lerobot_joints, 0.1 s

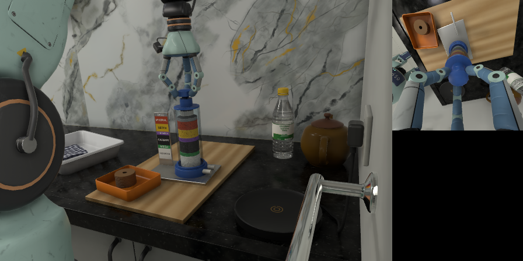R joints 11 23 82 1 68 53, 522 -100 248, -1 0 -100, 44 -90 0, 35, tips 0 -24 146, 24 12 146, -23 12 146. Torso joints 286. Base. Camera -265 -252 369, 95 16 -28, 14 -99 -7
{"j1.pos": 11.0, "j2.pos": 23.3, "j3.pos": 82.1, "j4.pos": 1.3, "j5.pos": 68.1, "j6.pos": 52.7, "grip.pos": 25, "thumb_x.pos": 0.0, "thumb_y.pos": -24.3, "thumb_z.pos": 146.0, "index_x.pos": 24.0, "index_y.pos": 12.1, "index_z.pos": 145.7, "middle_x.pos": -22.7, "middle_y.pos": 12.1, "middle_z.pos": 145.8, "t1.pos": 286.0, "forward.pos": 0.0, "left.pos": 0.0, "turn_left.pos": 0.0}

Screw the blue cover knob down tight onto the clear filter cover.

{"j1.pos": 11.1, "j2.pos": 23.2, "j3.pos": 82.4, "j4.pos": 1.6, "j5.pos": 67.9, "j6.pos": 78.4, "grip.pos": 14, "thumb_x.pos": 0.0, "thumb_y.pos": -20.9, "thumb_z.pos": 144.9, "index_x.pos": 18.4, "index_y.pos": 11.3, "index_z.pos": 145.0, "middle_x.pos": -20.7, "middle_y.pos": 10.9, "middle_z.pos": 145.0, "t1.pos": 285.9, "forward.pos": 0.0, "left.pos": 0.0, "turn_left.pos": 0.0}
